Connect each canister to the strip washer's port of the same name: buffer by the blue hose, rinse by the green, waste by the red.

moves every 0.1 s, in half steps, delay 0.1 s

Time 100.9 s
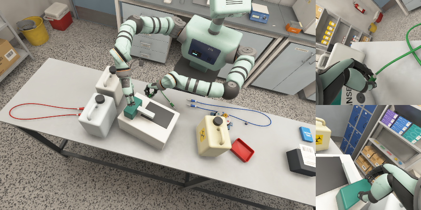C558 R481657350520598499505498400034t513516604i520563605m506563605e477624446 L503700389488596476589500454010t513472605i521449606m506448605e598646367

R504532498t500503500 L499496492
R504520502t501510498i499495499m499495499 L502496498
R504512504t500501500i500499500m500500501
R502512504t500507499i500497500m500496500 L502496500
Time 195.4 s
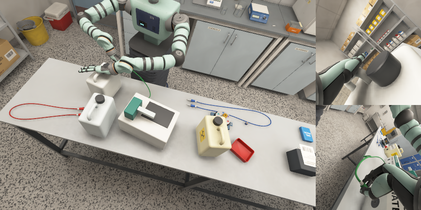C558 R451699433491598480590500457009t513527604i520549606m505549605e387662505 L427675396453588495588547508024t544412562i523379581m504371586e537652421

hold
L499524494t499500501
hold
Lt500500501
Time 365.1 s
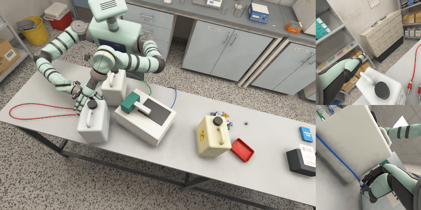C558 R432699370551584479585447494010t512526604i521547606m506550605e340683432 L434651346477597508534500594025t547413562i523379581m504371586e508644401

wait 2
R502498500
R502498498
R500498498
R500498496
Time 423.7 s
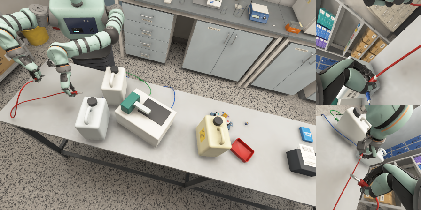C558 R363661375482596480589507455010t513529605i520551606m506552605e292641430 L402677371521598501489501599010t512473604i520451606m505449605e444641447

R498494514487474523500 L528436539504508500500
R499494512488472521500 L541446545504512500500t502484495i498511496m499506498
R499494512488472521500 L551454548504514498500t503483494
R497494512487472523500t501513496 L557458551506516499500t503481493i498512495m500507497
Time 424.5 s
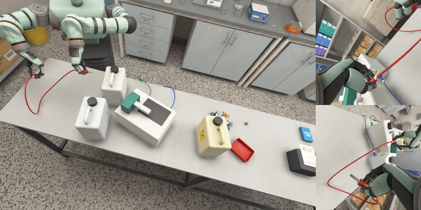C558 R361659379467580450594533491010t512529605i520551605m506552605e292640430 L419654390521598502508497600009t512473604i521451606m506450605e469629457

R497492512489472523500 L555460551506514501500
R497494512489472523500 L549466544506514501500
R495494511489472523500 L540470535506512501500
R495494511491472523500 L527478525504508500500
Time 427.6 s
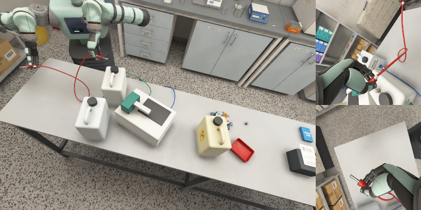C558 R356655390516537408486593535010t512529605i520551605m506552605e288638433 L435643404522597504522491597010t513473604i521451606m506450605e484625468

hold
hold
R500490504498500500500e500492502 L500490504e498492502
R499474506e497464512 L499474506e497466512
R499458508e498442520 L499456508498502500500e494446519
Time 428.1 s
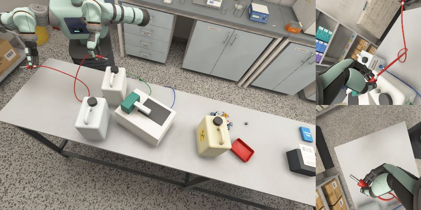C558 R356654389516536408486593534010t512529605i520551605m506552605e288637433 L435643403522597504522491597010t513473604i521451606m506450605e484624469

R499450508t503515495i499491497m499494497e500438518 L499450508e490442517
R500456504t502514496m499495498e502446514 L500456504500500500500e489450511
R500468498e503454512 L502468498e491458507
R500490496e501476506 L503490494e496482502
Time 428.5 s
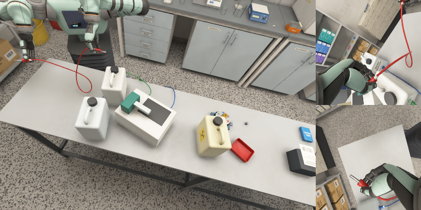C558 R356644390515536408486593534010t512529605i520551605m505552604e287623438 L434632405522597503523492597010t513473604i521451606m506450605e482611473

Le496500496
hold
R502494502500500500500 L500496502500500500500
hold
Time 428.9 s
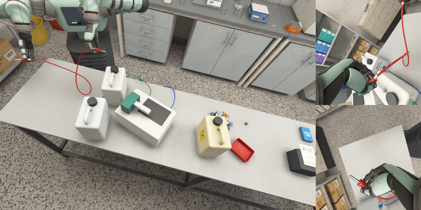C558 R356644389515536408486593534010t512529605i520550605m505552605e287620439 L435632403522597503522491597010t513473604i521451606m506450605e482609473

R499494506
Lt501487496 B499501499
B496506496
B490514490
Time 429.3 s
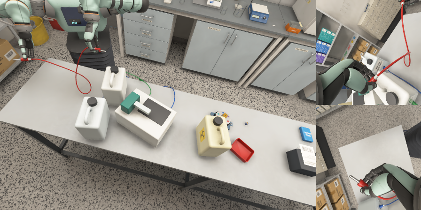C558 R356643390515536408486593534010t512529605i520550605m505552605e287620439 L435632404522597503523491597010t513473604i521451606m506450605e482609474

B483523484
B477531478
B473539473
B469545470
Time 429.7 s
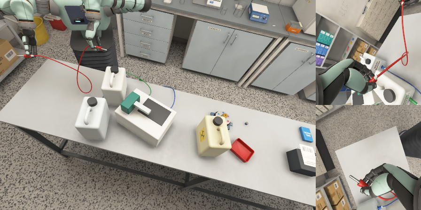C558 R357644399511537408488593535010t512529605i520550605m505552605e291620452 L436632409523597503527491596010t513473605i521451606m506450605e488609478

Rt503514495 B466549467
B464552464
B464553463
B464553464
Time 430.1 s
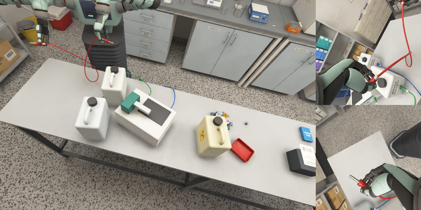C558 R363643421502536407491593536010t512529605i520550605m505552605e302620480 L442632423523597500537491593010t513473605i521451606m506450605e500609485

B465551465
B467547467
B471542471
B475536475
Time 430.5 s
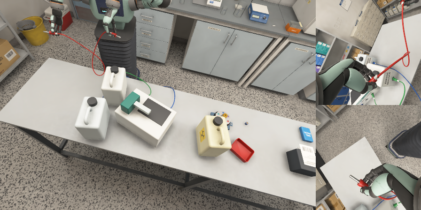C558 R371643443491536407495593537010t512529605i520550605m505552605e316620508 L450631436522597497547492588010t513473605i521451606m506450605e513609491

B480529480
B485521486
B492511492
B497505497
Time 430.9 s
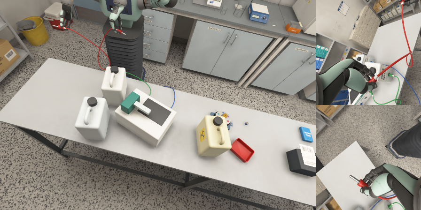C558 R377643455485536408497593537010t512529605i520550605m505552605e326620523 L456632443522597496552492585010t513473605i521451606m506450605e522609494

B500506498
B500513496
B500521493
B500530491
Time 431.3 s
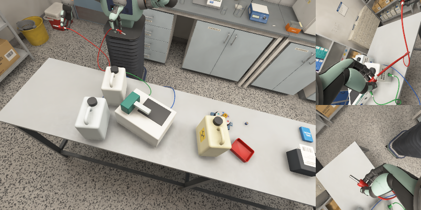C558 R377644456485537408499593537010t512529605i520550605m505552605e330620525 L455632443523597496553491584010t513473605i521451606m506450605e525609494

B499537489
B499544487
B500550485
B500555483
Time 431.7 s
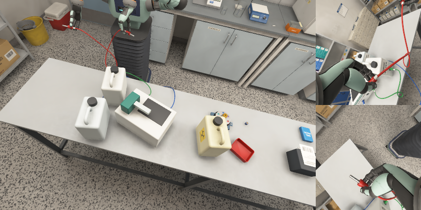C558 R390643457481536409499593537010t512529605i520550605m505552605e344620527 L469632442522597495556492582010t513473605i521451606m506450605e538609490

B499559482
B499563481
B500566480
B500568479
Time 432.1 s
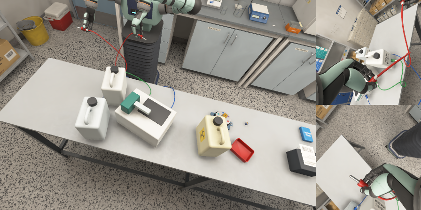C558 R409643456476536410502593537010t512529605i520550605m505552605e367620529 L486632437522597494560491579010t513473605i521451606m506450605e558609481

B500569479
B500569479
B500568479
B500566480
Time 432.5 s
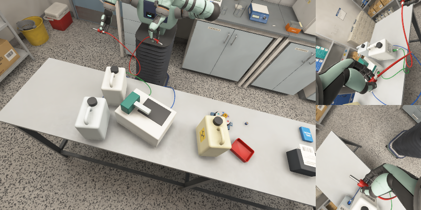C558 R432643455470536412504593537010t512529605i520550605m505552605e394620530 L507632430521597493565491575010t513473605i521451606m506450605e582609470

B499562481
B499559482
B500555483
B500549485
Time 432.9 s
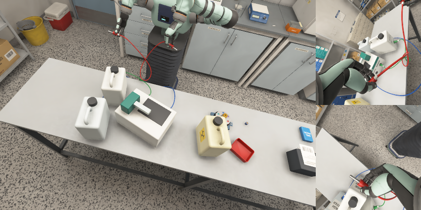C558 R452643452465536414506593537010t512529605i520550605m505552605e419620530 L527632423521597491570491571010t513473605i521451606m506450605e603609458

B499543487
B499536489
B500529491
B500521493
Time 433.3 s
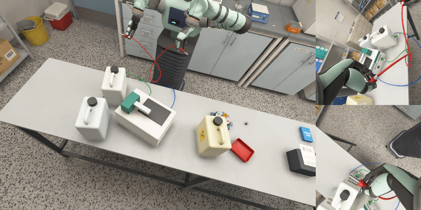C558 R467643449461536415507593537010t512529605i520550605m505552605e436620529 L540632417520598491573492568010t513473605i521451606m506450605e617609449

B500513496
B500506498
B505505499
Rt504514496i498490497 B514511498
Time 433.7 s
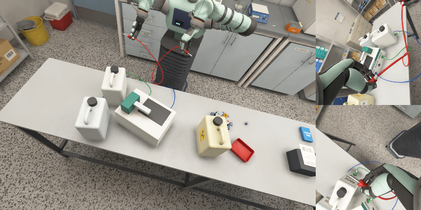C558 R471643448460536416508593536010t512529605i520550605m505552605e442620528 L544632415520597490574492567010t513473605i521451606m506450605e622609446

B524519496
B533526495
B540532494
B545536494
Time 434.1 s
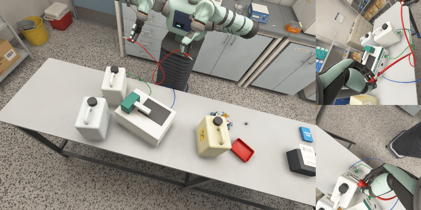C558 R472643439460536416509593536010t513528605i520550606m505551604e445620517 L544631405520597489574492566010t513473605i521451606m506450605e624609433

B547538493
B547537493
B544535493
B539531494
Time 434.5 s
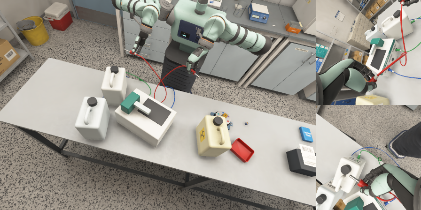C558 R478643414458537417509593536010t513528605i520550606m505551604e452620495 L549632378520597490576491565010t513473605i521451606m506450605e629609407

B532525495
B523518497
Lt502486496 B513510498
hold
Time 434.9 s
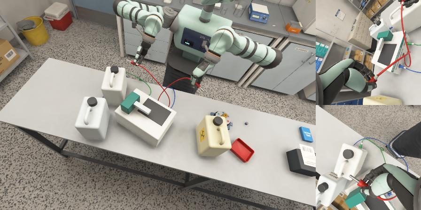C558 R481643397456537418510593536010t513528605i520550606m505551604e456620479 L552632360520598490577491563010t513473605i521451606m506450605e632608388

hold
hold
hold
hold
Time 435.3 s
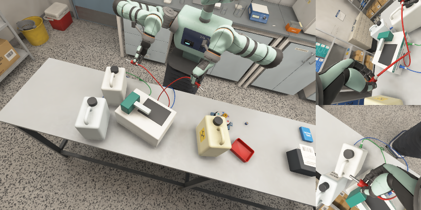C558 R481643398456536418510593535010t513528605i520550606m505551604e456620478 L551631361520597489577492563010t513473605i521451606m506450605e632608387

hold
hold
hold
hold
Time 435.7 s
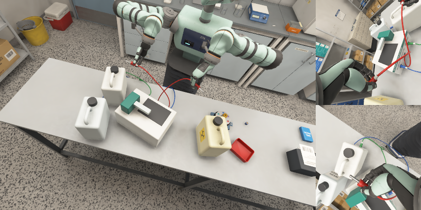C558 R481643396456537418510593536010t513528605i520550606m505551604e456620478 L551632359520597489577491563010t513473605i521451606m506450605e631609387

hold
hold
hold
R520502500504492500500t502514495i498491496m501496498 L514502500
